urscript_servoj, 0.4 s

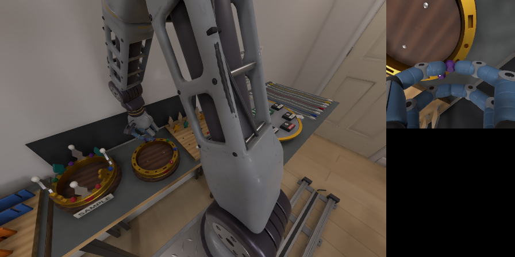R joints -8 20 119 -9 38 -25, 775 44 61, 7 -8 -99, 77 64 0, 10, tips 18 -13 130, 18 13 131, -18 6 130, -18 -5 131. Torso joints 344. Camera 301 139 487, 60 -46 -65, -61 -79 0
servoj([-0.1423, 0.3515, 2.0825, -0.1516, 0.6574, -0.4290])
rq_move(234)
set_thumb([0.018, -0.013, 0.130])
set_index([0.018, 0.013, 0.131])
set_middle([-0.018, 0.006, 0.130])
set_ring([-0.018, -0.005, 0.131])
set_torso([0.344])

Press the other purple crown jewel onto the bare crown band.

servoj([-0.1864, 0.4070, 2.0403, -0.1585, 0.6539, -0.2598])
rq_move(255)
set_thumb([0.018, -0.006, 0.127])
set_index([0.018, 0.002, 0.125])
set_middle([-0.018, -0.005, 0.124])
set_ring([-0.018, 0.005, 0.124])
